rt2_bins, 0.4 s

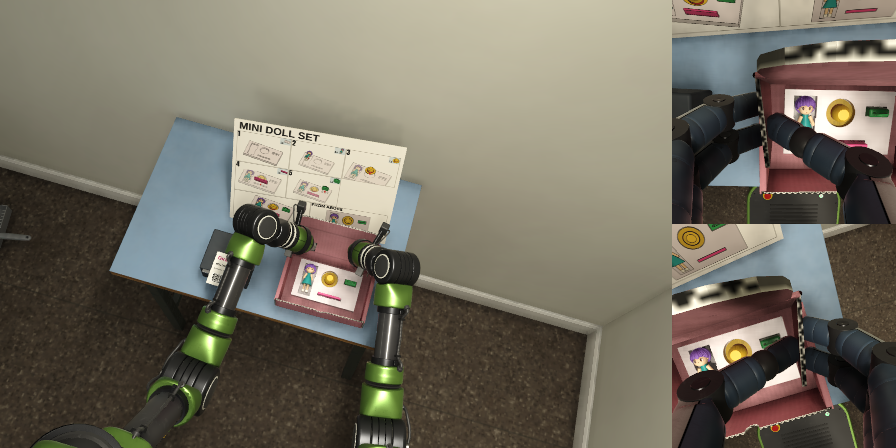R 691 -84 976, 30 -7 -95, -20 -98 1, 0, tips 0 3 140, 12 17 146, -12 18 145. L 687 89 976, 30 -2 -95, -6 -100 0, 0, tips 0 -4 139, 12 -21 145, -12 -18 144. Base. Camera 133 -53 2477, 38 4 -92, 26 -96 6

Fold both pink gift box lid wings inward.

0 127 128 128 128 125 129 255 128 128 128 128 128 128 128 128 128 126 128 127 128 124 129 255 128 128 129 128 129 128 128 129 128 128 128 128
